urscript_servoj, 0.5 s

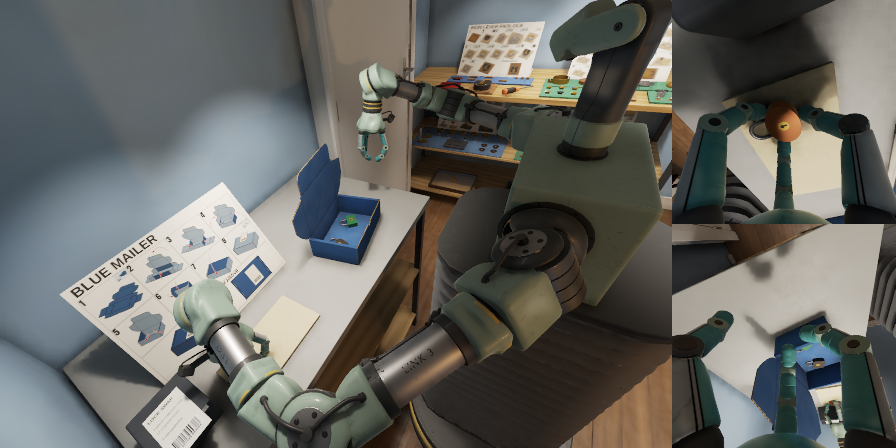R joints 82 39 -59 89 137 -134 -32, 553 -224 170, 6 18 -98, -65 76 10, 55, tips 0 -70 147, 28 12 145, 1 5 142. L joints 60 61 -53 82 116 -122 -112, 500 478 25, 0 0 -100, 98 18 0, 44, tips 0 28 146, 27 -16 146, -28 -16 147. Torso joints 339. Base. Camera 94 582 677, 48 -59 -65, -84 -53 -13
servoj([1.4304, 0.6857, -1.0243, 1.5486, 2.3968, -2.3435, -0.5645]) # right
rq_move(157) # right
set_thumb([0.000, -0.070, 0.147]) # right
set_index([0.028, 0.012, 0.145]) # right
set_middle([0.001, 0.005, 0.142]) # right
servoj([1.0540, 1.0631, -0.9220, 1.4369, 2.0327, -2.1242, -1.9578]) # left
rq_move(175) # left
set_thumb([0.000, 0.028, 0.146]) # left
set_index([0.027, -0.016, 0.146]) # left
set_middle([-0.028, -0.016, 0.147]) # left
set_torso([0.339])
set_base([0.000, 0.000, 0.0000])

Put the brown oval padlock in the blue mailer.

set_thumb([0.000, -0.069, 0.147]) # right
set_index([0.029, 0.012, 0.146]) # right
set_middle([0.002, 0.005, 0.142]) # right
servoj([1.0720, 1.0652, -0.9275, 1.4387, 2.0501, -2.1430, -1.9445]) # left
rq_move(210) # left
set_thumb([0.000, 0.013, 0.141]) # left
set_index([0.009, -0.006, 0.139]) # left
set_middle([-0.011, -0.006, 0.139]) # left
set_base([0.000, 0.000, 0.0002])
